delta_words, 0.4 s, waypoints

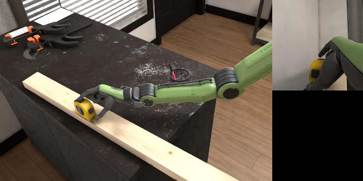R -239 698 713, -81 50 -31, -58 -66 47, 54, tips 15 0 124, 15 94 125, 6 43 73, -10 40 65. Camera 1709, -6 66 75, 100 9 0

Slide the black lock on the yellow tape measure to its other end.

R right 17 up 44 near 11 tipnear 2 ccw 1 tipleft 4 open 18t500488499i500512498m500500501r500500501
